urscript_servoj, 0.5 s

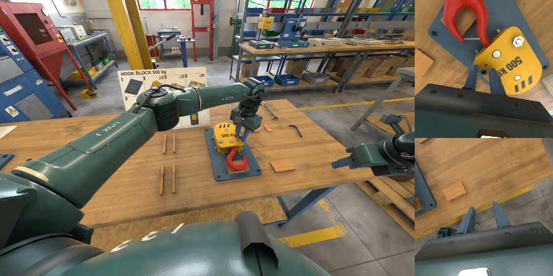R joints 65 75 -61 119 -105 77 31, 456 -321 993, 39 8 -92, 21 -98 1, 40. L joints 87 -1 -91 48 -92 88 -163, 567 -9 938, -1 2 -100, 54 84 1, 25. Torso joints 406. Base. Head 14 43. Camera 109 21 1339, 71 18 -68, 25 -97 0
servoj([1.1353, 1.3103, -1.0702, 2.0840, -1.8404, 1.3403, 0.5398]) # right
rq_move(163) # right
servoj([1.5127, -0.0208, -1.5911, 0.8427, -1.6084, 1.5355, -2.8466]) # left
rq_move(196) # left
set_torso([0.406])
set_base([0.000, 0.000, 0.0000])
set_head([0.2527, 0.7522])

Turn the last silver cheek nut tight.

servoj([1.5068, -0.0291, -1.5898, 0.8287, -1.6129, 1.5400, -2.0098]) # left
set_base([0.000, 0.000, -0.0002])
